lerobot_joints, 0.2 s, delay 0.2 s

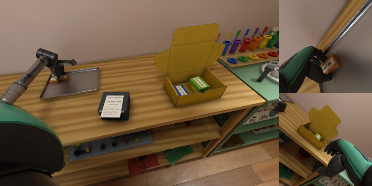R joints 57 92 -58 129 92 -28 -11, 452 -226 1031, 31 18 -94, 67 66 34, 55, tips 15 12 124, 21 82 125, 4 82 126, -13 82 122, -27 85 109. L joints 20 61 2 60 28 -59 14, 427 758 881, -22 26 -94, -76 -65 -1, 43, tips 15 -16 125, 21 -73 126, 4 -74 125, -13 -72 122, -28 -73 109. Torso joints 284. Base. Head 27 41. Camera 111 38 1341, 62 34 -71, 45 -89 -4
{"right_j1.pos": 57.1, "right_j2.pos": 92.3, "right_j3.pos": -57.5, "right_j4.pos": 129.1, "right_j5.pos": 92.1, "right_j6.pos": -27.8, "right_j7.pos": -11.0, "right_grip.pos": 57, "right_thumb_x.pos": 15.0, "right_thumb_y.pos": 11.9, "right_thumb_z.pos": 124.5, "right_index_x.pos": 20.6, "right_index_y.pos": 82.1, "right_index_z.pos": 125.1, "right_middle_x.pos": 3.8, "right_middle_y.pos": 81.8, "right_middle_z.pos": 125.6, "right_ring_x.pos": -12.6, "right_ring_y.pos": 82.5, "right_ring_z.pos": 121.7, "right_little_x.pos": -27.4, "right_little_y.pos": 84.9, "right_little_z.pos": 109.5, "left_j1.pos": 20.4, "left_j2.pos": 60.9, "left_j3.pos": 2.5, "left_j4.pos": 59.7, "left_j5.pos": 28.2, "left_j6.pos": -59.4, "left_j7.pos": 13.9, "left_grip.pos": 45, "left_thumb_x.pos": 15.0, "left_thumb_y.pos": -16.0, "left_thumb_z.pos": 124.9, "left_index_x.pos": 20.8, "left_index_y.pos": -73.4, "left_index_z.pos": 125.8, "left_middle_x.pos": 4.3, "left_middle_y.pos": -74.1, "left_middle_z.pos": 125.5, "left_ring_x.pos": -12.7, "left_ring_y.pos": -71.9, "left_ring_z.pos": 121.8, "left_little_x.pos": -27.6, "left_little_y.pos": -73.0, "left_little_z.pos": 109.2, "t1.pos": 283.9, "forward.pos": 0.0, "left.pos": 0.0, "turn_left.pos": 0.0, "pan.pos": 27.1, "tilt.pos": 40.9}

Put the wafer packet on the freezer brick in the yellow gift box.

{"right_j1.pos": 57.1, "right_j2.pos": 92.3, "right_j3.pos": -57.5, "right_j4.pos": 129.1, "right_j5.pos": 92.1, "right_j6.pos": -27.8, "right_j7.pos": -11.0, "right_grip.pos": 57, "right_thumb_x.pos": 15.1, "right_thumb_y.pos": 12.0, "right_thumb_z.pos": 124.5, "right_index_x.pos": 20.6, "right_index_y.pos": 82.6, "right_index_z.pos": 125.1, "right_middle_x.pos": 3.8, "right_middle_y.pos": 82.1, "right_middle_z.pos": 125.7, "right_ring_x.pos": -12.6, "right_ring_y.pos": 82.9, "right_ring_z.pos": 121.7, "right_little_x.pos": -28.1, "right_little_y.pos": 84.4, "right_little_z.pos": 108.8, "left_j1.pos": 20.8, "left_j2.pos": 60.8, "left_j3.pos": 2.3, "left_j4.pos": 59.5, "left_j5.pos": 27.7, "left_j6.pos": -59.7, "left_j7.pos": 14.4, "left_grip.pos": 25, "left_thumb_x.pos": 16.7, "left_thumb_y.pos": -33.5, "left_thumb_z.pos": 121.6, "left_index_x.pos": 20.8, "left_index_y.pos": -66.4, "left_index_z.pos": 124.8, "left_middle_x.pos": 4.3, "left_middle_y.pos": -70.0, "left_middle_z.pos": 124.3, "left_ring_x.pos": -12.7, "left_ring_y.pos": -68.3, "left_ring_z.pos": 121.8, "left_little_x.pos": -27.6, "left_little_y.pos": -71.1, "left_little_z.pos": 109.2, "t1.pos": 283.8, "forward.pos": 0.1, "left.pos": -0.1, "turn_left.pos": 0.0, "pan.pos": 27.0, "tilt.pos": 40.9}
